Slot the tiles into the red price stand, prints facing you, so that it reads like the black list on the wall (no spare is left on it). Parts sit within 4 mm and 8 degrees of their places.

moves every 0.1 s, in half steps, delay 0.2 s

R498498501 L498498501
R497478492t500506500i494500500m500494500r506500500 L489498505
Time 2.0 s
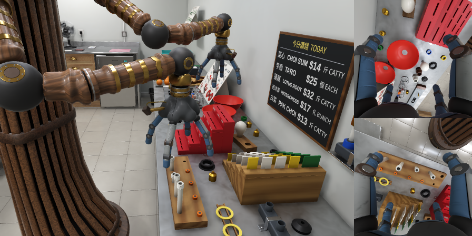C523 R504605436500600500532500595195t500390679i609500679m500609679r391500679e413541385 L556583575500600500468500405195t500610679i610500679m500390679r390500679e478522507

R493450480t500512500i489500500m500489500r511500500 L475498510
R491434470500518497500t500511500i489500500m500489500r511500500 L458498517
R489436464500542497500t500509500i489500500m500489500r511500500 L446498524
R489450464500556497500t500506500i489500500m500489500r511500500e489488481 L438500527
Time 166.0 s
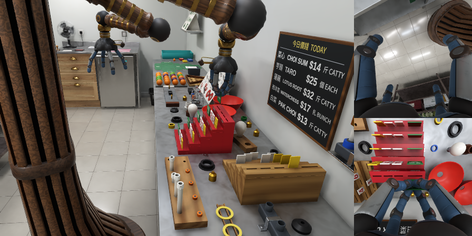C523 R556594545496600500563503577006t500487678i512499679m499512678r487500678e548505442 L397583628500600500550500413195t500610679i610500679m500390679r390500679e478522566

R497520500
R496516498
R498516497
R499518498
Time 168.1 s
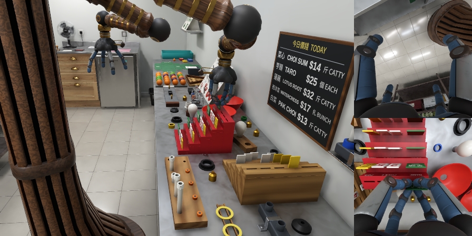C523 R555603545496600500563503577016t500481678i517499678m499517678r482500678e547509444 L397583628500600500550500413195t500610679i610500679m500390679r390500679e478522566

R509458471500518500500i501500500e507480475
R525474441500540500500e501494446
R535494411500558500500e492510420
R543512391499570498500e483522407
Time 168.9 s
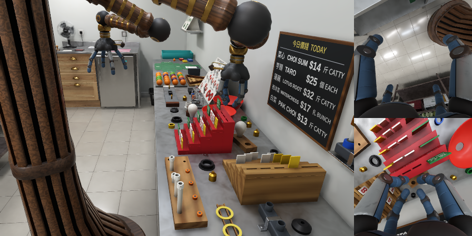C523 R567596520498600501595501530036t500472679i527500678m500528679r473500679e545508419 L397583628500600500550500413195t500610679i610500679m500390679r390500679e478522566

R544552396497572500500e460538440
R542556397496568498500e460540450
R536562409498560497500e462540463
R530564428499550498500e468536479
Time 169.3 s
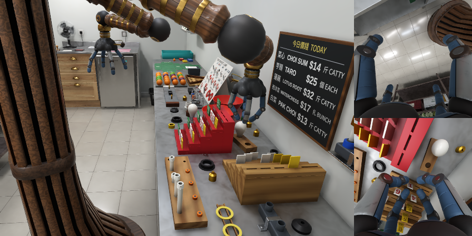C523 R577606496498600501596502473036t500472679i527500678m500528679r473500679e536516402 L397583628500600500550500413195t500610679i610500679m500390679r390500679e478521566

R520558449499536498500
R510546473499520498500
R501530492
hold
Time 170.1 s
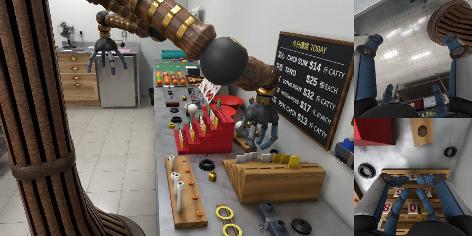C523 R585624478499600500577501436036t500472679i527500678m500528679r473500679e527527395 L397583628500600500550500413195t500610679i610500679m500390679r390500679e478521566

hold
R498496504
hold
hold
hold
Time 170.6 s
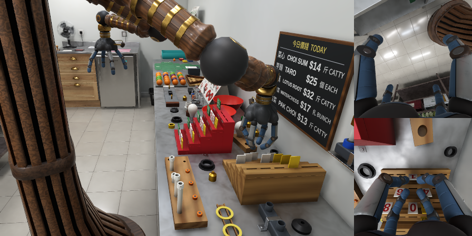C523 R585624478500600500577500436036t500472679i527500678m500528679r473500679e527527395 L397583628500600500550500413195t500610679i610500679m500390679r390500679e478521566

R496514501t500505500i496500500m500495500r505500500
R497532502
R495544503t500505500i496500500m500495500r505500500e501514522
R497544502t500505500i495500500m500495500r505500500
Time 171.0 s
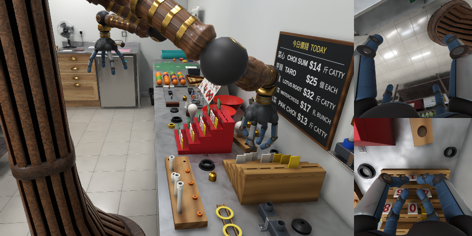C523 R585626478500600500577500436035t500473679i527500679m500527679r473500679e527527396 L397583628500600500550500413195t500610679i610500679m500390679r390500679e478521566

R497536500t500505500m500495500r505500500
R497526500t500505500i495500500m500495500r505500500
R497514500t500505500i495500500m500494500r506500500
Rt500505500i495500500m500495500r506500500
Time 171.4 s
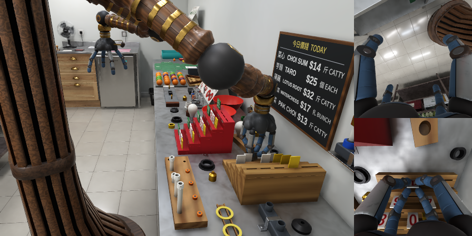C523 R585635479499600500577501436021t500480679i522500679m500521679r479500679e526531399 L397583628500600500550500413195t500610679i610500679m500390679r390500679e478521566

Rt500505500i495500500m500494500r506500500
Ri495500500m500494500r506500500
Rt500500499i495500500m500499499r501500499
Rt500502499i498500499m500497498r504499498
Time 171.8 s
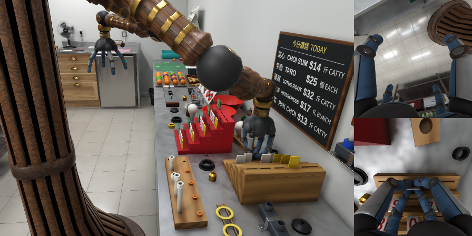C523 R585637479500600500577500436011t500485679i516500679m500516680r485500680e525532400 L397583628500600500550500413195t500610679i610500679m500390679r390500679e478521566

R497496502t500507496i493501495m500490494r510499494
R497490502t500512494i487501491m501484491r517499490
R497478500t500514492i483501489m501480489r520499488
R497464500i484501491
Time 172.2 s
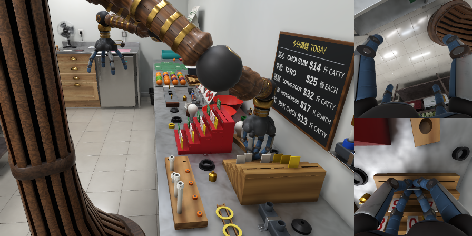C523 R585637479500600500577500436008t500486679i514499679m500514679r486501680e525532400 L397583628500600500550500413195t500610679i610500679m500390679r390500679e478521566

R497440502499498498500r519498489e514472488
R493416507500494500500t500512493m501483490e521460485
R486396522500482500500e526452489
R478386538500468500500e533448499
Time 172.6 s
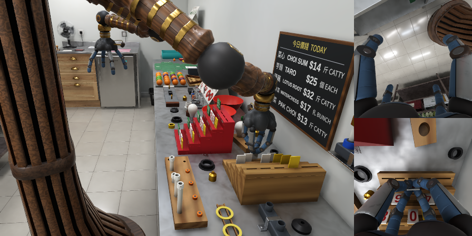C523 R585629479500600500577500436005t500488678i512499678m500512679r488501679e526529397 L397583628500600500550500413195t500610679i610500679m500390679r390500679e478521566

R466388556498452501500e542442514
R458396572498438501500e546442531
R454410584500428503500e548444547
R450422592500422503500e547448560
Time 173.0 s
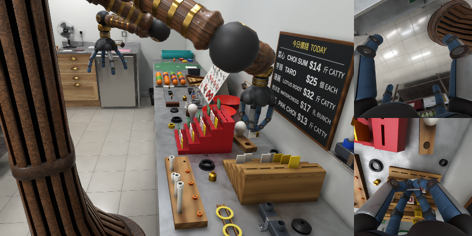C523 R579603488501600500592499461005t500488678i512499678m500512679r488501679e535514396 L397583628500600500550500413195t500610679i610500679m500390679r390500679e478522566

R446436594498418501500e546452568
R446448594500418500500i485502491r519497489e540458574
R448460593501420502500e534466579
R447472591501422502500e529472582
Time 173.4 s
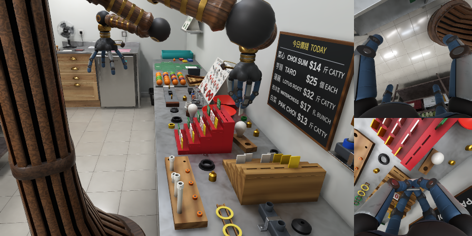C523 R570589505501600500599499513005t500488678i512499678m500512679r488501679e542505406 L397583628500600500550500413195t500610679i610500679m500390679r390500679e478521566

R453492579500430500500
R460506565500442500500
R474518540500464500500
R488524518501484502500i485503491r519496488
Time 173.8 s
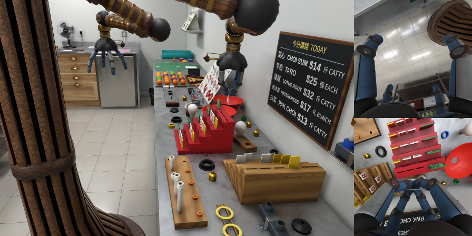C523 R560584525500600500576500565005t500488679i512499678m500512679r488501679e549499422 L397583628500600500550500413195t500610679i610500679m500390679r390500679e478522566

R497516502
hold
hold
hold
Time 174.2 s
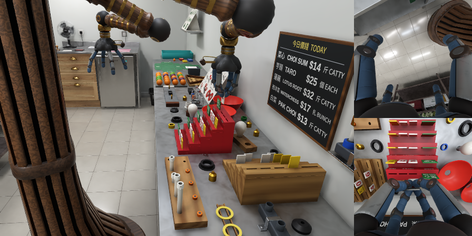C523 R557588531500600500563501578005t500488679i512499678m500512679r488501679e549501428 L397583628500600500550500413195t500610679i610500679m500390679r390500679e478521566

R497516500500504500500
R499534498500506500500e496516508
R500542497e495518511
R502538499499502498500e495518511
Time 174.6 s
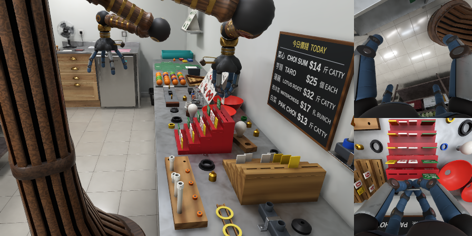C523 R557589530500600500564500577005t500488679i512499678m500512679r488501679e548502428 L397583628500600500550500413195t500610679i610500679m500390679r390500679e478521566

R497530500t499512493m502483489r519495488e495516511
R497522500
R497516500
R497516500
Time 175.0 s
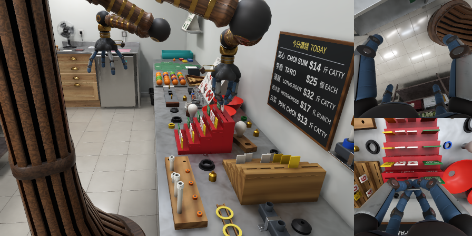C523 R557598530500600499566501576005t500488679i512499678m500512679r488501679e547505429 L397583628500600500550500413195t500610679i610500679m500390679r390500679e478521566

R499516498
R497516500
R497510500
hold
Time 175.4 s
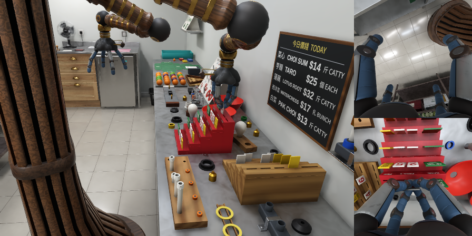C523 R557602530500600499565501576005t500488679i512499678m500512679r488501679e547507429 L397583628500600500550500413195t500610679i610500679m500390679r390500679e478521566

hold
Rt499512493i485504491m502483490r519494488
hold
hold
hold
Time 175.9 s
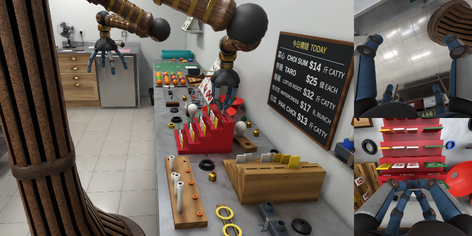C523 R557603530500600499566501576005t500488679i512499678m500512679r488501679e546508429 L397583628500600500550500413195t500610679i610500679m500390679r390500679e478521566

R498498497
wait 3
R497500500t500506497i492502496m501491496r510496495
R497502500t500499500i499500500m500499500r501500500
Ri501500500m500501500r499500500
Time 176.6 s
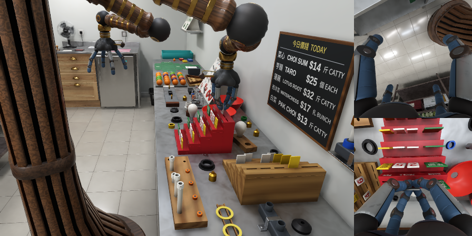C523 R557603530500600500566500576005t500488679i512499678m500512679r488501679e546508429 L397583628500600500550500413195t500610679i610500679m500390679r390500679e478521566

R499500498t500499499i502500499m500501499r499500499
R499498498t500498499i502501499m500502499r498499499
R497496500t500497500i503501500m501503500r497499500
R497484500t500491501i510501501m501510500r490499500
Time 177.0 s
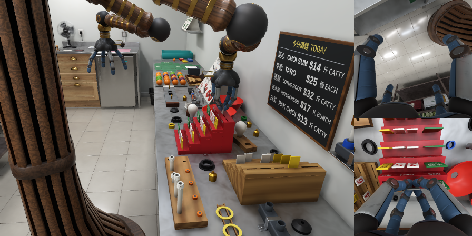C523 R557604530500600499566500576009t500486679i514498678m499514679r486502679e546509429 L397583628500600500550500413195t500610679i610500679m500390679r390500679e478521566

R499470498t500487500i514501501m501514500r485499499
R501456494500502500500t500490500i511501501m500511500r489499500e508478494
R505452487500510500500e508474487
R524462461500528500500e500486466
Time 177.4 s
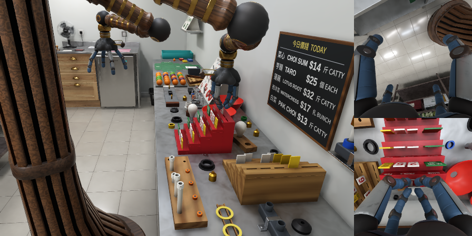C523 R557599530500600500566500575030t500475679i524500678m500524678r476500678e547506428 L397583628500600500550500413195t500610679i610500679m500390679r390500679e478522566

R540482432501546502500e491498443
R554500410501562502500
R563512399500570500500
R565522395500572500500e472524432
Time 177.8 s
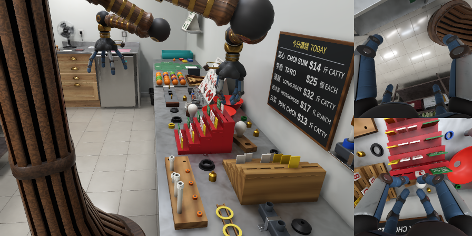C523 R562593522500600500580500561036t500472679i528500679m500528679r472500679e547504420 L397583628500600500550500413195t500610679i610500679m500390679r390500679e478521566

R564528396499572498500e472522439
R563534399499572498500e469530449
R562538400500572500500e469530456
R563542402499570498500e470528465
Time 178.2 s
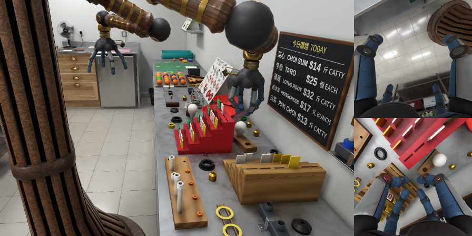C523 R577598499500600500599500510036t500472679i528500679m500528679r472500679e540509403 L397583628500600500550500413195t500610679i610500679m500390679r390500679e478521566

R559546407499566498500e473530475
R548548419499556498500e478530486
R540548435499546498500e483528497
R524544461499530498500e490524507
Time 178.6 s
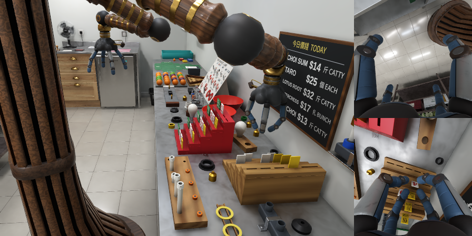C523 R593609475499600501588501453036t500472679i528500679m500528679r472500679e531517392 L397583628500600500550500413195t500610679i610500679m500390679r390500679e478521566

R511534480499514498500
R501518494499504498500
hold
R496496501499500498500
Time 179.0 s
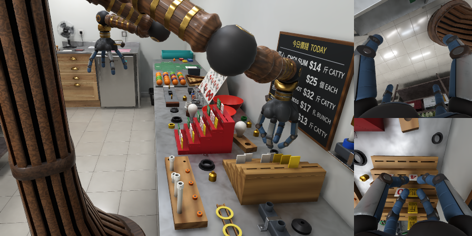C523 R598618467499600501577501437036t500472679i528500679m500528679r472500679e530521393 L397583628500600500550500413195t500610679i610500679m500390679r390500679e478522566

R497496500
R497500500t500503500i497500500m500497500r503500500
R497514502t500505500i495500500m500495500r506500500
R497528502500500497500t500505500
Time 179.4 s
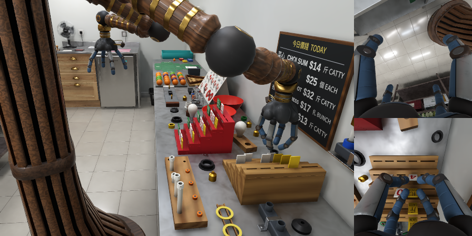C523 R598618467499600500577500436036t500472679i528500679m500528679r472500679e529521393 L397583628500600500550500413195t500610679i610500679m500390679r390500679e478522566

R497538502t500505500i495500500m500495500r506500500
R496542501t500505500i495500500m500495500r506500500
R496536501t500505500i495500500m500495500r506500500e502512520
R497524502t500505500i494500500m500494500r506500499
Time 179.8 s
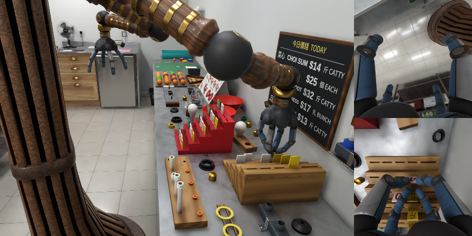C523 R598624467500600500577500436026t500478679i523500679m500523679r478500679e528524394 L397583628500600500550500413195t500610679i610500679m500390679r390500679e478522566

R498510501t500505500i494500500m500494500r506500499
R496504501t500505500i494500500m500494500r506500500
Rt500505500i494500500m500494500r505500500
Rt500500499i496500499m500494499r500500499
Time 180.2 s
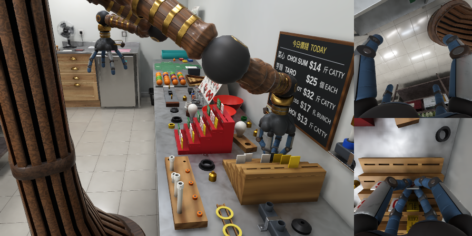C523 R598631467500600500577500436012t500484679i516500679m500516679r485500679e528526397 L397583628500600500550500413195t500610679i610500679m500390679r390500679e478521566

Rt500504497i493500495m500493495r507499495
Rt500509494i487500491m501487491r514499491
R498494501t500513493i482501489m501483489r520499489
R497488500i484502490r518499489
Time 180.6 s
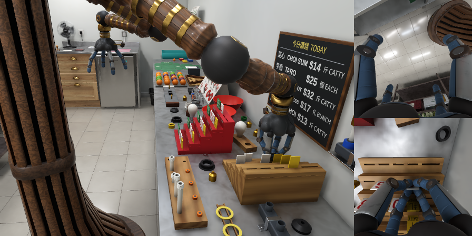C523 R598631467501600500577500436008t500485679i514499679m499513680r486501679e528526397 L397583628500600500550500413195t500610679i610500679m500390679r390500679e478521566

R497478500r517498490
R497466502
R495442503500498500500i485502491
R491420509500492500500e516464484
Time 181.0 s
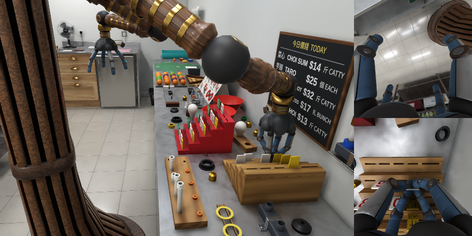C523 R598629467501600500577500436005t500488678i512499678m499513678r488501678e528526396 L397583628500600500550500413195t500610679i610500679m500390679r390500679e478521566

R478404525500478500500e522452487
R463398545498462501500e527448496
R448404566498446501500e530450508
R438416578498434501500e534454520
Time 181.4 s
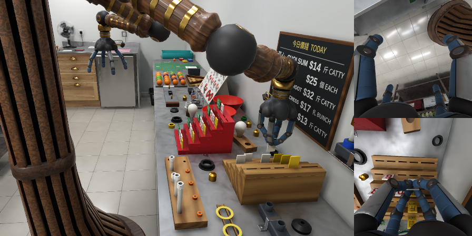C523 R596613470501600500582499443005t500488678i512499678m499512678r488501678e530518391 L397583628500600500550500413195t500610679i610500679m500390679r390500679e478522566

R432430587498426501500i485503491r517497490e536458533
R430440591500424503500e538460544
R428450592500422503500e538464554
R426458594498420501500e537470562
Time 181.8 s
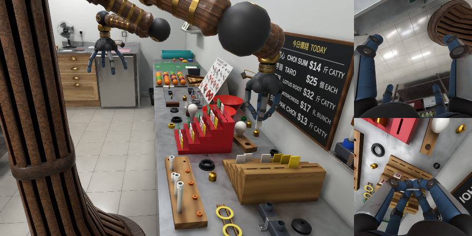C523 R584594486501600500599499486005t500488678i512499678m499512678r488501678e536508393 L397583628500600500550500413195t500610679i610500679m500390679r390500679e478521566

R426468594500420500500e534474569
R429476590501424502500m502484490r517496490e531478571
R439490577500436503500e525486570
R452504561500448500500e517496559
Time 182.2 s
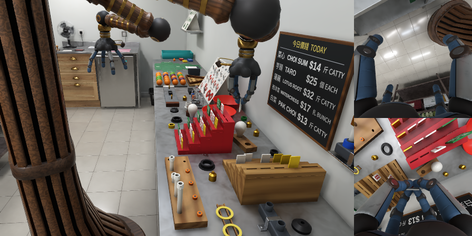C523 R567585508501600500586499551005t500488678i512499678m499513678r488501678e545499409 L397583628500600500550500413195t500610679i610500679m500390679r390500679e478521566

R468516537500468500500
R483520517501486502500
R493512505501494502500
Rt499511494i486504492r517495490
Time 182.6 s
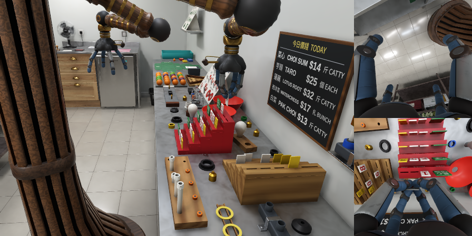C523 R558586519501600499565500576005t500487678i512499678m499512678r488501678e548499417 L397583628500600500550500413195t500610679i610500679m500390679r390500679e478522566

hold
hold
R498516501498502501500
R501534502497502502500
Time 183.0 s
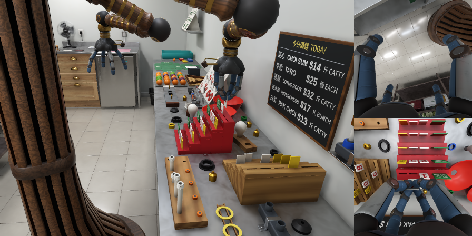C523 R558588520500600500563500578005t500487678i512499678m499512678r488501678e547500418 L397583628500600500550500413195t500610679i610500679m500390679r390500679e478522566

R500542500
R499540498
R499530498e498512511
R497520500
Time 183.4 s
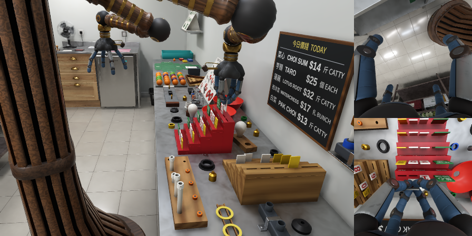C523 R558594520499600498563502577005t500488678i512499678m499512678r488501678e547503419 L397583628500600500550500413195t500610679i610500679m500390679r390500679e478522566

R496516498500500500500t499511493i486505491r517494489
R496516498
R498518501
R498518501
